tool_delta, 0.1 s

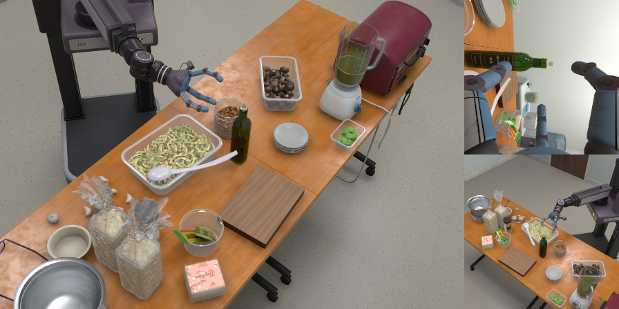R 10 1184 1266, 92 16 -35, -5 -86 -52, 103, tips 0 -60 147, 51 30 147, -52 30 147. Camera 2198, 5 75 65, 100 -6 0

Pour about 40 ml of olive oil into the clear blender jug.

R486476505500500500501t500500500i500500500m500500500
